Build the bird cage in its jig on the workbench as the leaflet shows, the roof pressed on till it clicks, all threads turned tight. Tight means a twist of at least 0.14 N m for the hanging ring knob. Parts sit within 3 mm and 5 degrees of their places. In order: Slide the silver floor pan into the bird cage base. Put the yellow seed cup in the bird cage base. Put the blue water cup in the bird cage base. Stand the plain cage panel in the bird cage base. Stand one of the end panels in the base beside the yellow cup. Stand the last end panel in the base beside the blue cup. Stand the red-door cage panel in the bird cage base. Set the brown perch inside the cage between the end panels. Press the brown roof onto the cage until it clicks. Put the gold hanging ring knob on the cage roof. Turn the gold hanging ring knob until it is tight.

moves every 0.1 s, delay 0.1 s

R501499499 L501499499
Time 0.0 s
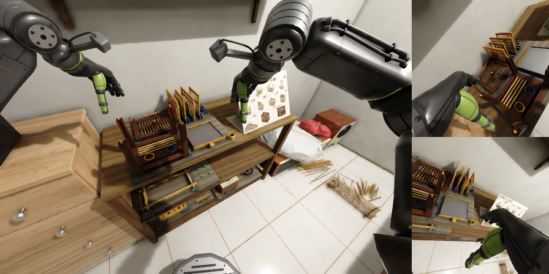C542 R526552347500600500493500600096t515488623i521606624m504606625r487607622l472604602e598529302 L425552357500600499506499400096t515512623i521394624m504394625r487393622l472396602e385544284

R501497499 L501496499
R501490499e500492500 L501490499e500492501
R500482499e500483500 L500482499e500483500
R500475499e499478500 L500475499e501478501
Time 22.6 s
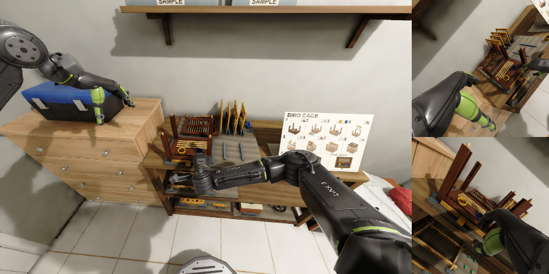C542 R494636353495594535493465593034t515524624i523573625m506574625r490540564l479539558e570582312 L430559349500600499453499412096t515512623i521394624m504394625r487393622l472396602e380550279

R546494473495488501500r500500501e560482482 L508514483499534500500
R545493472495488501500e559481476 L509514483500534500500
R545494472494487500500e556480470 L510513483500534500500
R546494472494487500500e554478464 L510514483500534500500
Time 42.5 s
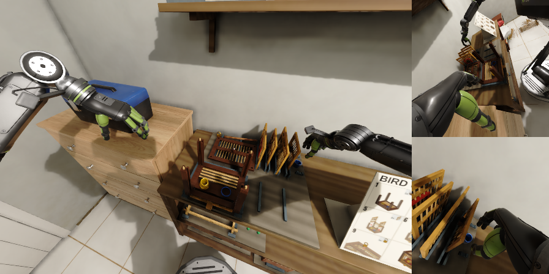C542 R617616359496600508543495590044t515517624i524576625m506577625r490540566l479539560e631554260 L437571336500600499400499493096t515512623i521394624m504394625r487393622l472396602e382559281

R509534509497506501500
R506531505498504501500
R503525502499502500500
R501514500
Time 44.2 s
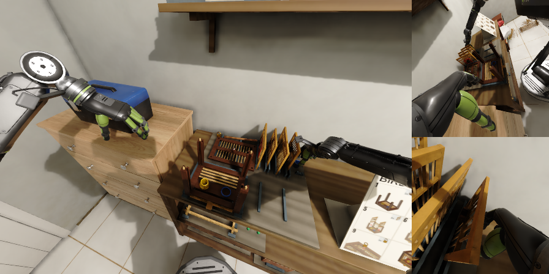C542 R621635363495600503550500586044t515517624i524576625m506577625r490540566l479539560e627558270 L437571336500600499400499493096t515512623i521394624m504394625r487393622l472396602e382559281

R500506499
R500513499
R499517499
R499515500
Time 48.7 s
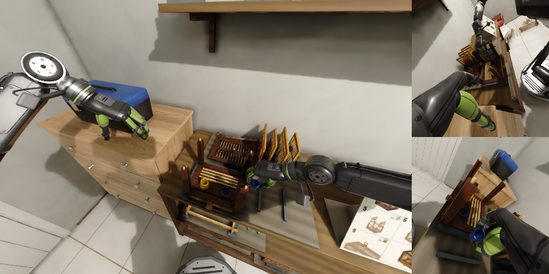C542 R548624324490599510413486548026t515526624i523568625m506567625r490543556l478542551e631557260 L437571336500600500400499493096t515512623i521394624m504394625r487393622l472396602e382559281

R457505501496477496500e475505553
R461505502493478495500e470506552
R467505503493480495500e469503546
R472506502494483495500
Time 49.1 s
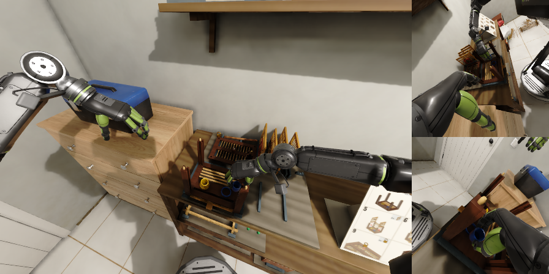C542 R528627325496600499401496512026t515526624i523568625m506567625r490543556l478542551e617559288 L437571336500600499400499493096t515512623i521394624m504394625r487393622l472396602e382559281

R480509501496488496500
R490513500498494498500
R498511499500498500500
hold
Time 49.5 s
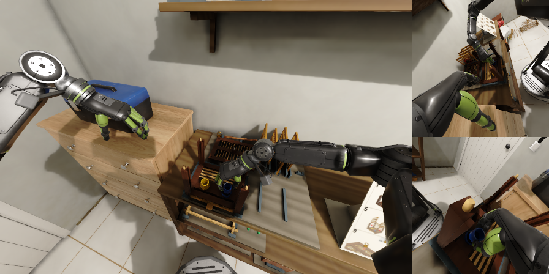C542 R523631325501600494400501501026t515526624i523568625m506567625r490543556l478542551e611561295 L437571336500600499400500493096t515512623i521394624m504394625r487393622l472396602e382559281

R501500499
hold
hold
hold
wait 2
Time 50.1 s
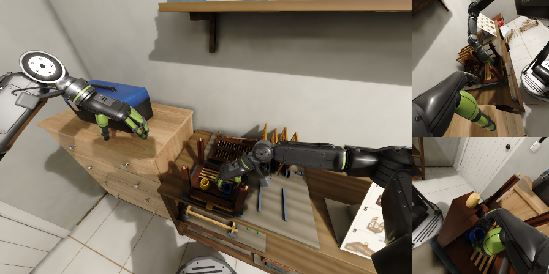C542 R523632325500600495400500501026t515526624i523568625m506567625r490543556l478542551e610562295 L437571336500600499400500493096t515512623i521394624m504394625r487393622l472396602e382559281

hold
hold
R501500499
hold
R501499499
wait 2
R500501499500500501500
R499503498
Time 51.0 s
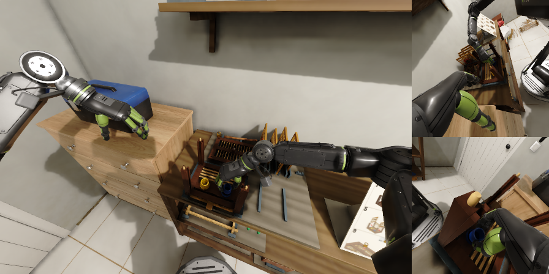C542 R523632325500600495400500501026t515526624i523568625m506567625r490543556l478542551e611562295 L437571336500600499400500493096t515512623i521394624m504394625r487393622l472396602e382559281

R499504498
R499505499
R500505499
R501505499
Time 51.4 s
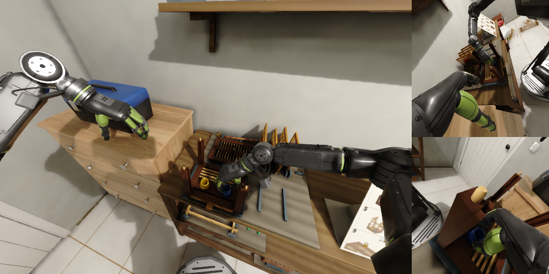C542 R523635325499600495400499501026t515526624i523568625m506567625r490543556l478542551e610564295 L437571336500600499400500493096t515512623i521394624m504394625r487393622l472396602e382559281

R501503499500500501500
hold
hold
hold
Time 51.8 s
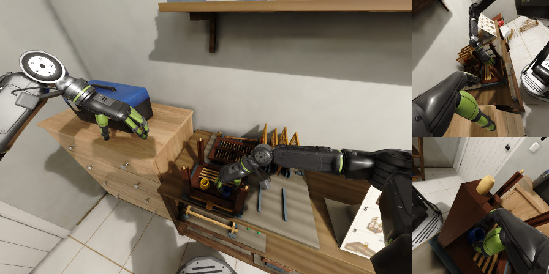C542 R523636325498600495400498501026t515526624i523568625m506566625r490543556l478542551e610565295 L437571336500600499400500493096t515512623i521394624m504394625r487393622l472396602e382559281

Rt500507498i500496499m500497499
Rt499500500i500499500m500499500
Rt500498500i500502500m500502500
Rt500496500i500505500m500504500
Rt500493500i500509500m500509500r500499502l500499501
Rt501493500i500507500m500508500r500496504l501497503
Rt501496500i500503500r500499505l500499504
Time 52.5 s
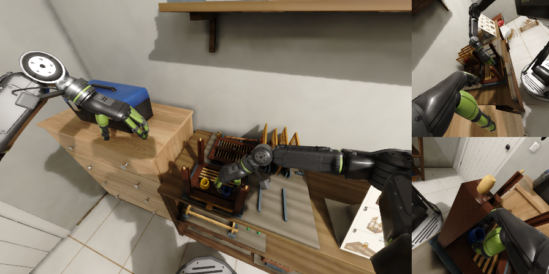C542 R523636325498600495400498501039t514520624i524575625m506573625r490543557l478541551e610565295 L437571336500600499400500493096t515512623i521394624m504394625r487393622l472396602e382559281

Rr500499503l501499503
Rr500501505l501500506
hold
hold
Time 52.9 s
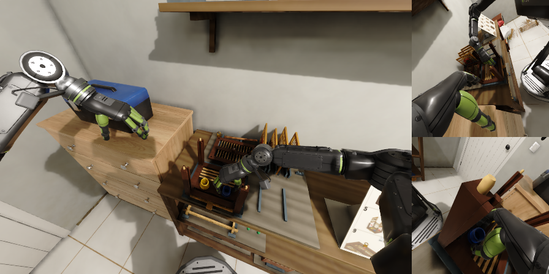C542 R523636325498600495400498501044t515517624i524576625m506576625r490541561l479539556e610565295 L437571336500600499400500493096t515512623i521394624m504394625r487393622l472396602e382559281

R499487500r500500502
R495476502500502500500
R482478507502508499500r500499501
R469487512504512498500r500499501e480487520
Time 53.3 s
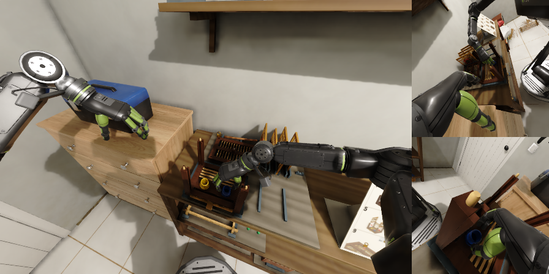C542 R522631326498600495400498502044t515517624i524576625m506576625r490541565l479539559e610563295 L437571336500600499400500493096t515512623i521394624m504394625r487393622l472396602e382559281

R465494513504513498500
R469499512504511499500
R480504508502506500500
R489506504501502500500
